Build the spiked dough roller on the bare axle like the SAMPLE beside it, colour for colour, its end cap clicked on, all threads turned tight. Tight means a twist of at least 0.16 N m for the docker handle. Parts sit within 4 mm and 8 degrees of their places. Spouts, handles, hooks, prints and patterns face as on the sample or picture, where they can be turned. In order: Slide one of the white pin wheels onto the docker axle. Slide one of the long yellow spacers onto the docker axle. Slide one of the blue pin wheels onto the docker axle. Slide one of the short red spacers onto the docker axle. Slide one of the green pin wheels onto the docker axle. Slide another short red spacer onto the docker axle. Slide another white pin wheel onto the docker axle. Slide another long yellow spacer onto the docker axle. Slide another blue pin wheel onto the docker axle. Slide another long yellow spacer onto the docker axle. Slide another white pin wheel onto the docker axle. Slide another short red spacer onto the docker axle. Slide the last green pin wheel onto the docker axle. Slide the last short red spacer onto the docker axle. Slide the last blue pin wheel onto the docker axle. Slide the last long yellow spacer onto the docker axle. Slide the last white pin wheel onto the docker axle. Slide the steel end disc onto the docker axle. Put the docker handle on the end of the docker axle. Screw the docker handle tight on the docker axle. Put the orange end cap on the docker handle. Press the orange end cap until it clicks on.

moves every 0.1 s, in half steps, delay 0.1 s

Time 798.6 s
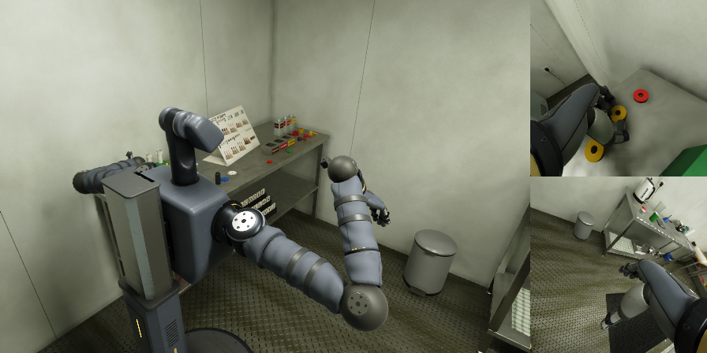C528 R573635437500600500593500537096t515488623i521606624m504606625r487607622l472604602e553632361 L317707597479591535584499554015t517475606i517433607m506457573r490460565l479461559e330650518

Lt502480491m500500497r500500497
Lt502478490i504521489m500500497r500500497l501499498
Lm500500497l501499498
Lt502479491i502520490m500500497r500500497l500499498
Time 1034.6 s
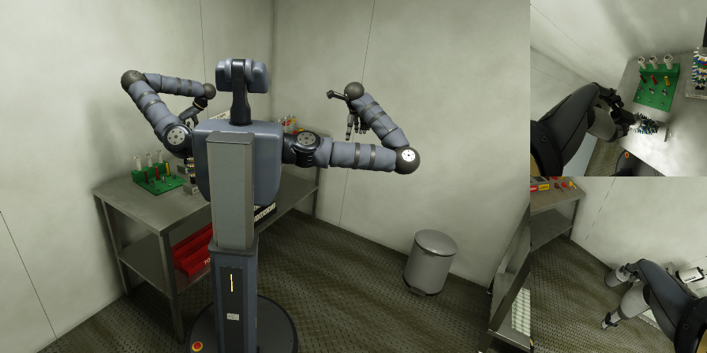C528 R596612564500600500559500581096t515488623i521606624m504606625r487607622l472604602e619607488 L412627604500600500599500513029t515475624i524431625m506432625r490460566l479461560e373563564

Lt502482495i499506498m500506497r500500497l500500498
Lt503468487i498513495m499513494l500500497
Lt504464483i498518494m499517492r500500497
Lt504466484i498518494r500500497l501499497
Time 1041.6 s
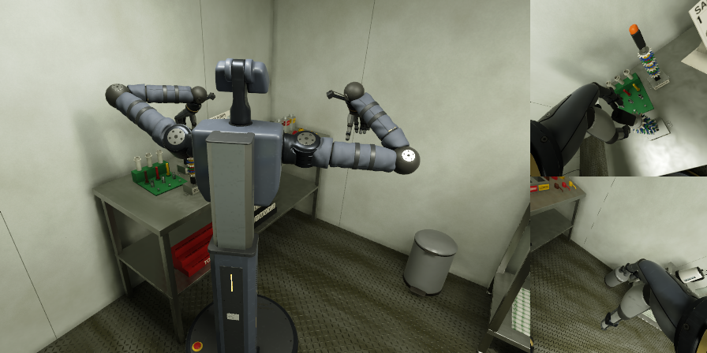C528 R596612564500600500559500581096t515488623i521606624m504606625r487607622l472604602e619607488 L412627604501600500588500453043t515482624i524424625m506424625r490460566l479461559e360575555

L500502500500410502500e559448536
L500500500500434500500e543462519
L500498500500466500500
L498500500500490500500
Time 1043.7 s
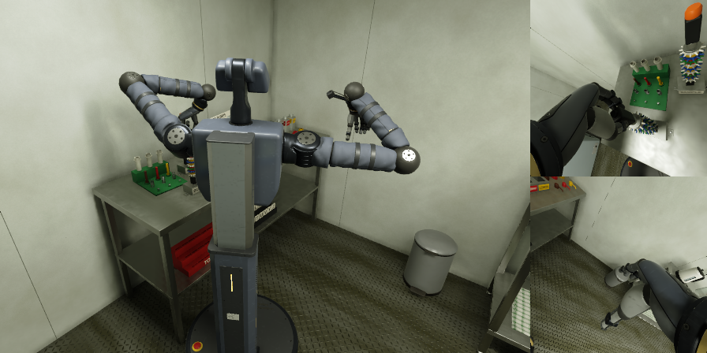C528 R596612564500600500559500581096t515488623i521606624m504606625r487607622l472604602e619607488 L413627604500600500600500492020t516471624i523436625m506436625r490460559l479460554e370565562

L498500500500608500500t500488497i500507498m500506498r500499498l500499498
L500502500500610500500t500489497i499506498m500505498r500499498
L500502500500610500500t500490498i499505499m500504499l500499499
L498500500500608500500t500489497r499499499
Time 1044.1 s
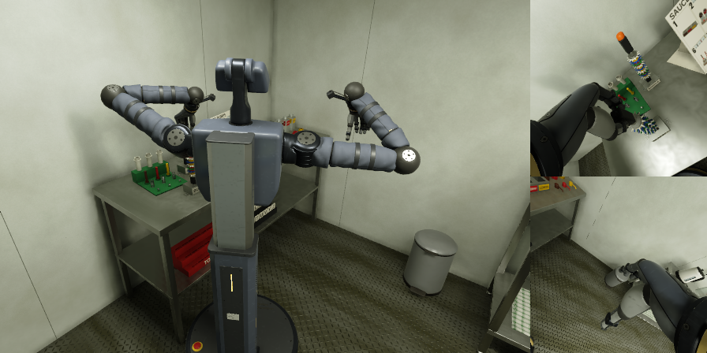C528 R596612564500600500559500581096t515488623i521606624m504606625r487607622l472604602e619607488 L413627604500600500564500423021t515473624i524436625m506436625r490459557l478459551e356577549

L498502500500604500500t500485496i499507498m500506498r499498499
L498502500500602500500
L498502500500600498500i499508498m500507497r500499500
L498502500499600498500
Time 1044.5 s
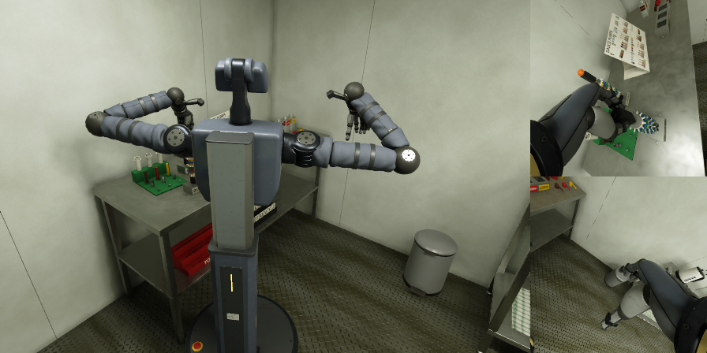C528 R596612564500600500559500581096t515488623i521606624m504606625r487607622l472604602e619607488 L412627604499600500488500401021t516472624i523436625m506436625r490457556l478458551e346598534

L498502500499600498500
L500502502499600498500
L500502502499600498500
L500502502498602500500
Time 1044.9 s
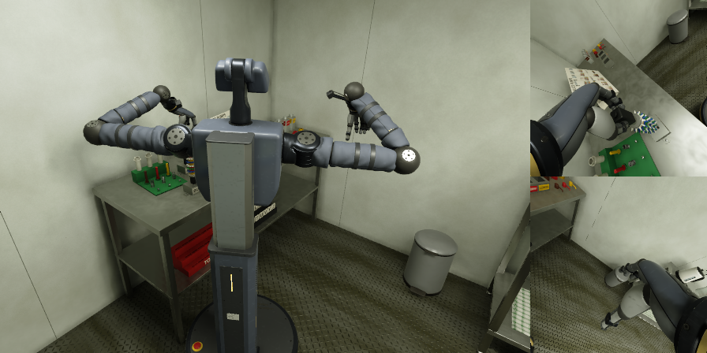C528 R596612564500600500559500581096t515488623i521606624m504606625r487607622l472604602e619607488 L412627604499600500423500436021t516472624i523436625m507436625r490457556l478458551e345603532

L500502502498606500500
L500502502498608500500t500486496m499506498e529442571
L500502500498610500500
L500500500500610500500
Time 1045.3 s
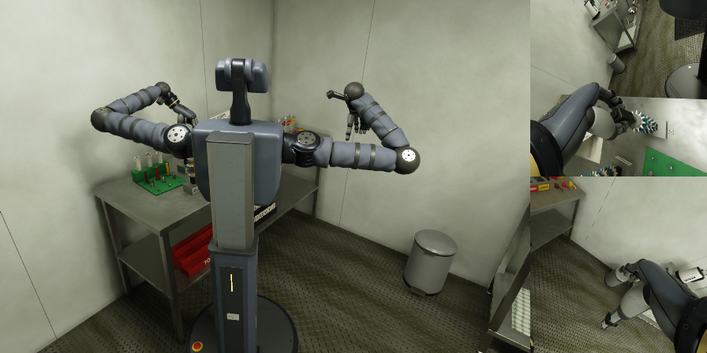C528 R596612564500600500559500581096t515488623i521606624m504606625r487607622l472604602e619607488 L412627604500600500401500511021t516472624i523436625m506436625r490457556l478458551e349592544

L500500500500610500500e550458579
L500502500500610500500
L502502500500610500500e555468568
L501500502500610502500e554468557
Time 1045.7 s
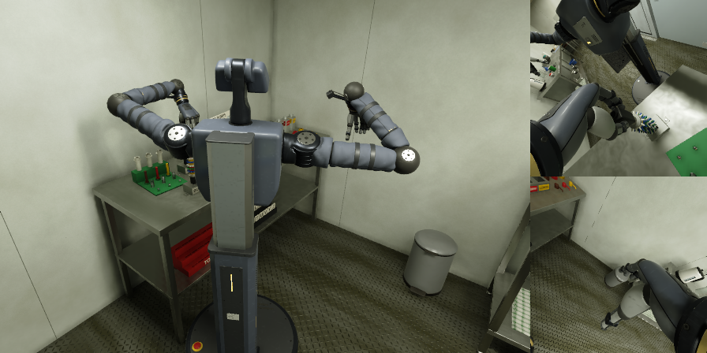C528 R596612564500600500559500581096t515488623i521606624m504606625r487607622l472604602e619607488 L412627604500600501442500582021t515472624i523436625m506436625r490457556l478458551e360584561

L500502502500608502500e554452540
L500502500500608500500e556430523
L500500500500600500500e548432508
L500500500500582500500e532454502
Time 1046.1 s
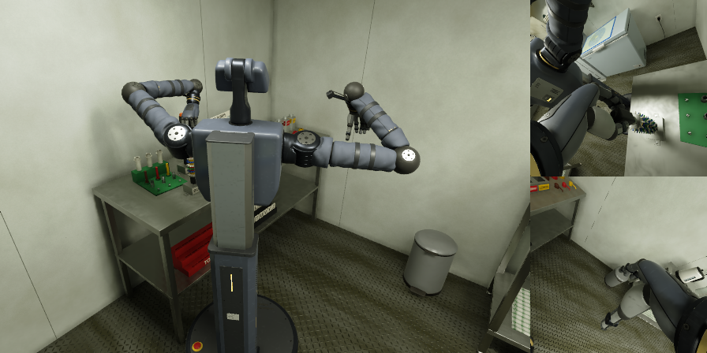C528 R596612564500600500559500581096t515488623i521606624m504606625r487607622l472604602e619607488 L412628604501600500522500598021t515472624i523436625m506436625r490457556l478458551e371573569

L500500500500556500500
L498500500500526500500
hold
hold
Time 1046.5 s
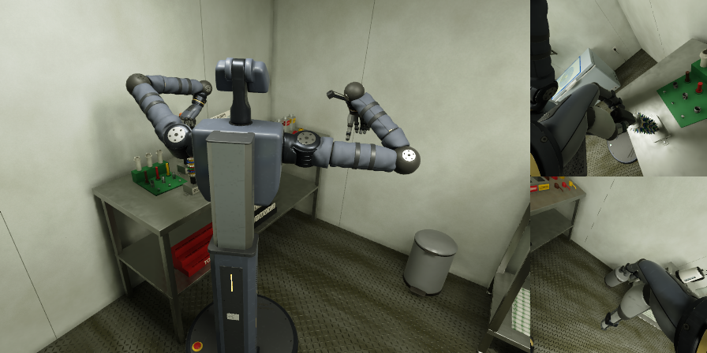C528 R596612564500600500559500581096t515488623i521606624m504606625r487607622l472604602e619607488 L412627604500600499561500579021t515472624i523436625m506436625r490457556l478458551e375567570

hold
Lt500492498i500504499m500504499
Lt500499500i500501500m500501500
Lt500501500i500499500m500499500
Lt500502500i500497500m500497500
Lt500503500i500496500m500496500
Lt500507500i500491500m500492500r500501502l500501501
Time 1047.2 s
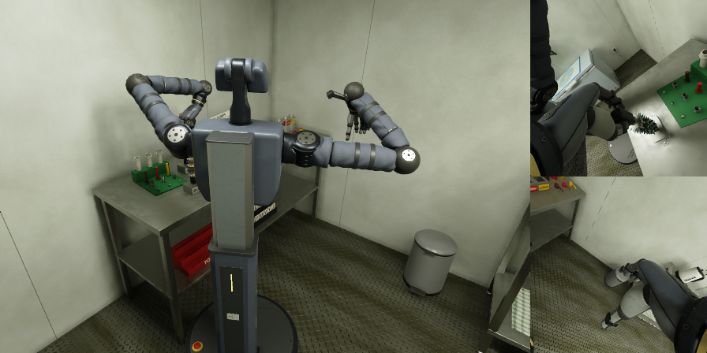C528 R596612564500600500559500581096t515488623i521606624m504606625r487607622l472604602e619607488 L412627604500600499561500579025t515474624i524434626m506435625r490457556l478458551e375567570

Lt500507500i500491500m500491500r500503503l501502503
Lr500502506l501502506
L500500500r500500505l500500504
Lr500500503l500501503
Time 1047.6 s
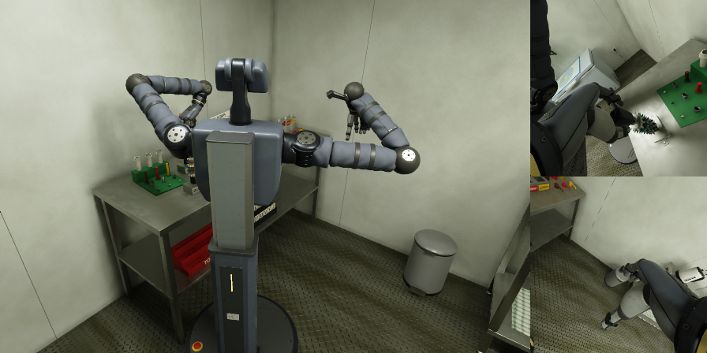C528 R596612564500600500559500581096t515488623i521606624m504606625r487607622l472604602e619607488 L412627604500600500561500579041t515481624i524425626m506425625r490459559l478460554e375567570

Lr500500502l500500502
Lr500500502
L500500500500490500500r500500502l501500502e502496499
L500500500500470500500r500500502e502496499
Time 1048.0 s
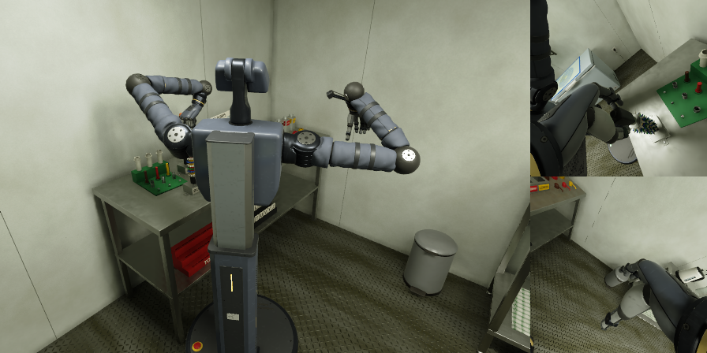C528 R596612564500600500559500581096t515488623i521606624m504606625r487607622l472604602e619607488 L412628604500600499560500580043t515482624i524424626m506424625r490459564l478460558e375567570

L500500500500444500500
L500500500502418500500r500501501l500500501
L498500500500404500500r500501501e467528485
L498500500500400500500e454544478
